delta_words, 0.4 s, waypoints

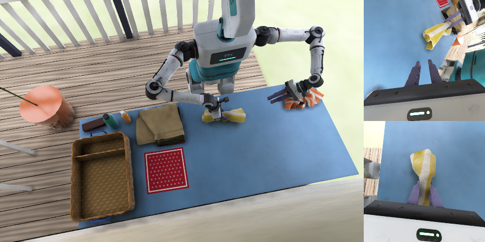R 244 1210 517, 49 87 1, 2 0 -100, 24. L 539 1160 604, -70 71 -8, -68 -63 38, 27. Base. Camera 1296, -3 93 37, 100 3 0

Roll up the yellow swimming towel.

R left 15 up 8 near 25 cw 7 close 4 L right 17 up 7 away 3 tipnear 6 cw 9 tipright 5 B500500500
